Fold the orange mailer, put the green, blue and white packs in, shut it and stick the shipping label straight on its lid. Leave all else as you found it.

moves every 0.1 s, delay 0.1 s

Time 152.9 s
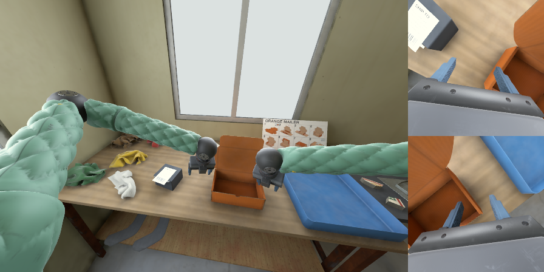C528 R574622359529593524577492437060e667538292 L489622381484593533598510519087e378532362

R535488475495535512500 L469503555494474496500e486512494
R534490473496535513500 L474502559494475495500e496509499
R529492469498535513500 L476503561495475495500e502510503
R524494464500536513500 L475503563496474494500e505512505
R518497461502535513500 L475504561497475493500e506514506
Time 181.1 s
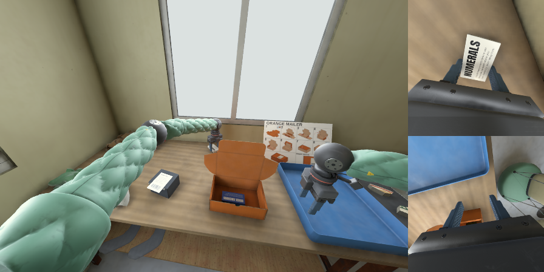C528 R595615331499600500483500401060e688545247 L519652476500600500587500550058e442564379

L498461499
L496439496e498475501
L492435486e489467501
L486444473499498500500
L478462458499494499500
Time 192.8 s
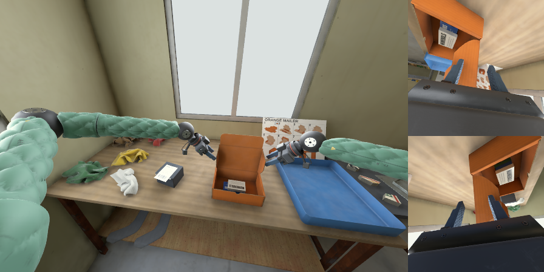C528 R579610389442574534454505411055e683556266 L513610402567574510490496599055e360542352

R493498502501481503500e490515520 L507498499500520496500
R492498501501481504500e489517521 L507498499500520496500
R492498500501480504500e487517524 L507498498500520497500
R493500501501481503500 L507500498500519497500
R492498501501482503500 L509498498499518496500
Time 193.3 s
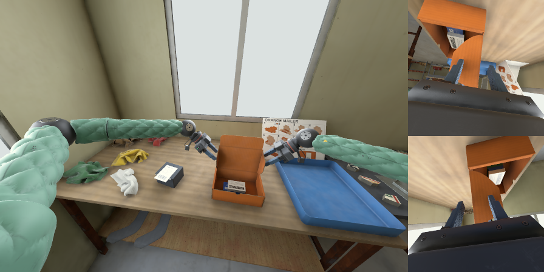C528 R576610390431570515483505402055e679564273 L516610402570570488521495598055e363552355

R488499501502487506500 L514499497500513493500
R485499501504493508500 L519499496500506490500
R489500500503497506500 L515499496500502492500
hold
hold
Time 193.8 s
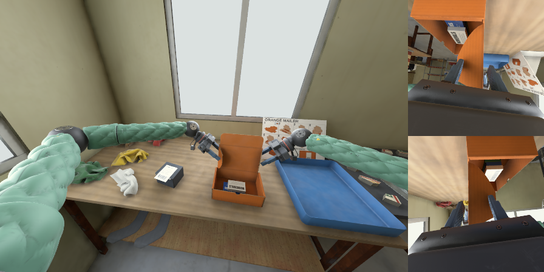C528 R571610391422563503503508400055e675570278 L523610401574562474539492592055e369562358

hold
hold
R499499499 L503499498500497499460
R498499498 L505498497500494497460
R498498497501500500500 L506498496500492496460
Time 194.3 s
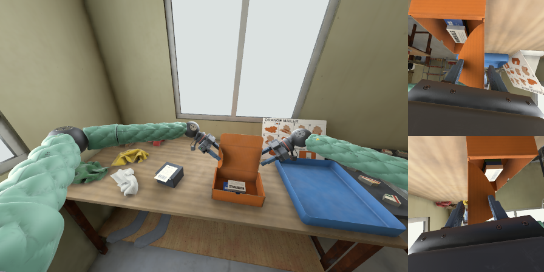C528 R571610391422563503503508400055e675570279 L523610401576561476536491593055e369562358

R498498496 L506498497500492496460e502502501
L506499496500493497490
R499499497501501500500 L507499496500493497492
R499499497 L507499496500493497492
R499499495502500499500 L506499495501494497500
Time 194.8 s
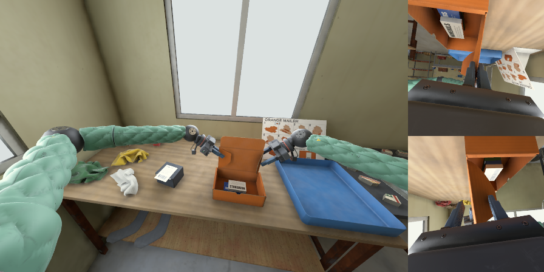C528 R570610390422563504503510401055e676570278 L526610400582556486523490597006e366561357

R498501491508500498500 L503501491508496497500
R497502487515500497500e507503486 L500502487515498496500
R497504484519500497500e510503480 L499504483519499496500
R497504484520500497500 L499505483520500497500
R497506485519500497500 L498507484520500497500e497489498
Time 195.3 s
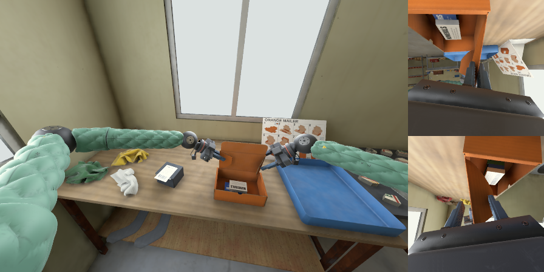C528 R569611386425564515504527404055e679570271 L527611396585552499517473595007e362560354

R497506487519501497500 L498508485519500497500e498489499
R497507488517501497500 L498509486518500497500
R498508489516500497500 L499509487516500497500
R498507490516500497500 L499509488516500497500
R497509490517500497500e504505486 L498511487517500497500
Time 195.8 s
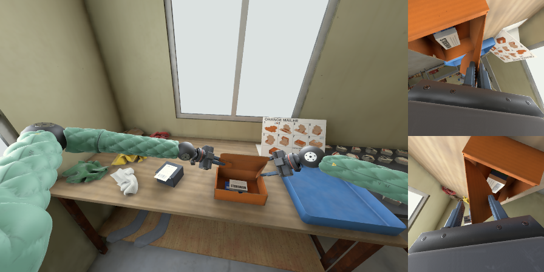C528 R568614380428560536506556417055e684572260 L525613389588545515515443581007e358555352

R496509489517500497500 L498512488518500497500e492552488
R497510489518500497500 L498512489519500497500e494549487
R503509490516500497500 L498512490516500497500e496542488
R520505491 L498507495510499498500e499525493
R531495491503500499500 L499503498e502510499
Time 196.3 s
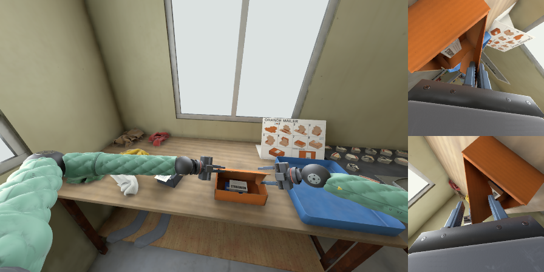C528 R569621374432550553510579439055e687575251 L525619384591532527511420559007e353580345

R526478493501501498500 Le502502502
R513464494500502496500 L500500499500500501500
R505456496500503495500
R503460497500502496500
R501475497500501498500
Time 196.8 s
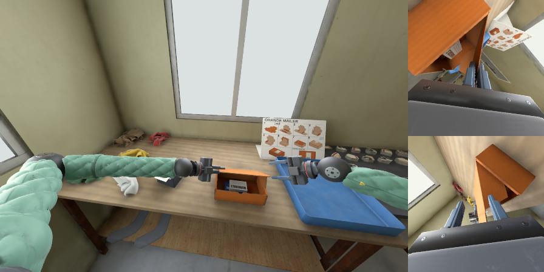C528 R578609372435553555512579440055e690569242 L525620384591532528511419558006e352582344

hold
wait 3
R499498499
R498498498
hold
R498498499
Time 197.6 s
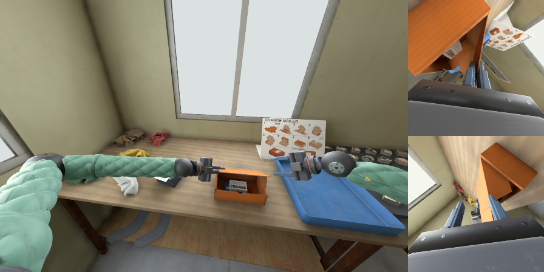C528 R579603371437554556513578439055e690567241 L525620384591532528511419558006e353582344

hold
hold
R491486486494505497460
R480474474487509494460
R465472475484511492460e493477533
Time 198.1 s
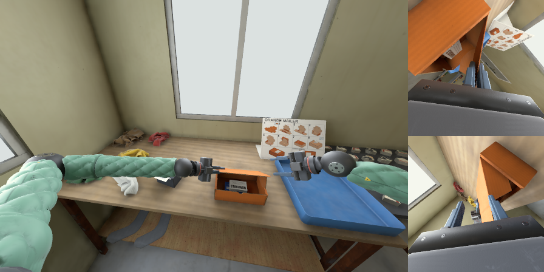C528 R578603371437554556513578439055e690565241 L525620384591532528511419558006e352582344

R454482486483511493475e486479555
R448491496482512494500e478481571
R447497502482512495500e470484577
R447497504482511495500
R447499503482511496500
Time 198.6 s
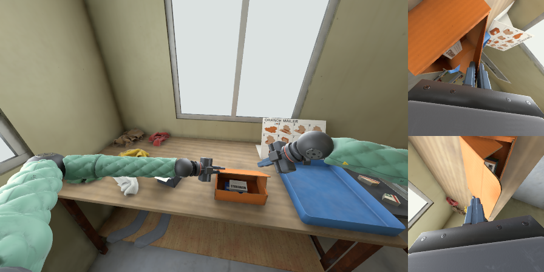C528 R555594364457578546505553415000e683554267 L525619384591532528511419558006e353582344

R446498502482511497500
R446501501483511498500e455488565
R450512498486509499500e459496554
R458523495491507499500e467507541
R475527488500503499500e483514521 L501500498501500500500
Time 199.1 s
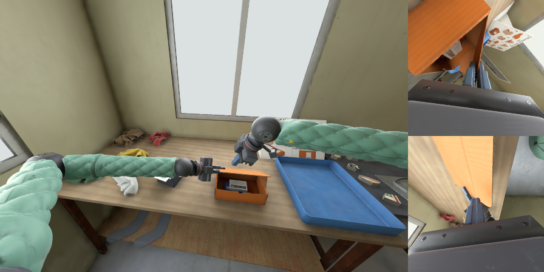C528 R529596365468591527490525404000e662547300 L525620383591532528511419558006e353582343

R490526485510501499500e498517504 L501500498502500500500
R500526486516500498500e505519496 L501500497502500500500e503502502
R501529490519500498500e503524497 L501499497502500500500e502507500
R501531498519500498500e502529498 L500499498502500499500e502509499
R501531506520500498500e501533498 L500498498502500499500e502508499
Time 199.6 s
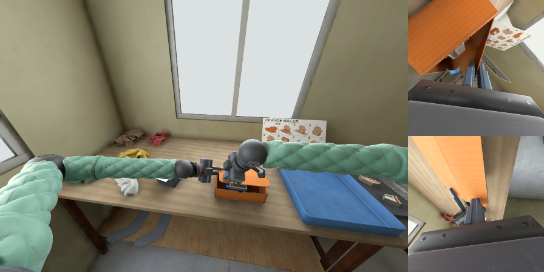C528 R522610360472586542488540409000e658555304 L525621383591531529511417555009e353584343

R503528514520500497500 L500498497502500499500e502505500
R504526519519499497500 L501499496502500499500e501508499
R504519520515500498500 L501499495503500499500e502510498
R504514517510500498500 L501500494504500499500e501514496
R503513509505500499500 L501502493508500498500e501524492
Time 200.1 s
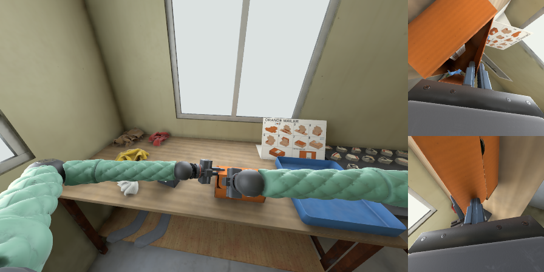C528 R522623366474569567490567427000e658569303 L525622383590530530511415551008e353588341

R502514502 L500506492512500497500e500534487
R501514497501500500500 L500509491514501497500e500538484
R501512495 L500509492513501497500e501536483
R501507496 L500506494509501498500
R501500496499500500500
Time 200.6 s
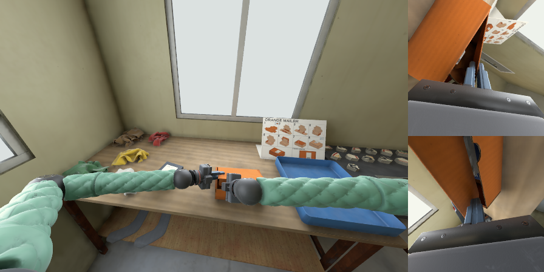C528 R523629367475566570490571430000e658575303 L524625381591522535508407536007e352603334

R504490488495501499500
R508479479490502498500
R513470481487503498500
R518466491485503498500
R521471502483503498500
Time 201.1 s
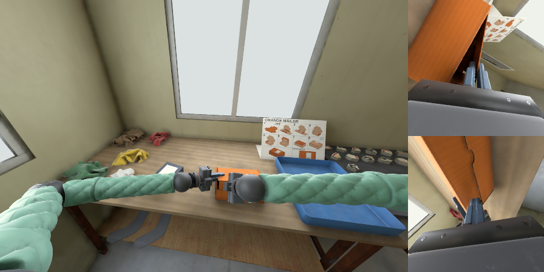C528 R524626361477573564490564423000e659568302 L524626380592518536507405530006e352606332

R524478510483502498500e506466495
R525488517484502498500
R526496521484502498500
R520508519485502497500
R513517513487501497500
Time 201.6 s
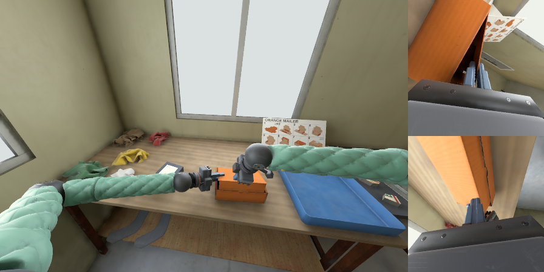C528 R537616366483591539488537408000e662553300 L524626380592518536507405530006e352606333

R506514506492501498500
R502506501
hold
hold
hold
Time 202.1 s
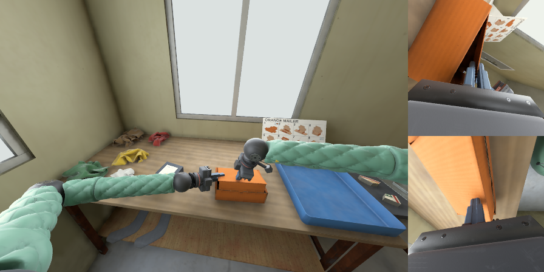C528 R540621370486595527487526404000e661554302 L524626380592518535507405531006e352606332

hold
L501498499
L501498498
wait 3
L502497499500500500528
L502495499
L502494500
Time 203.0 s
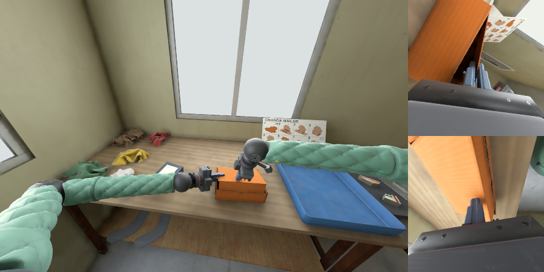C528 R540621370487595528487526404000e661554302 L524626380592519536508405531006e352606333

L498494499
L485492494
L471489488
L462488485
R500501498 L462486485
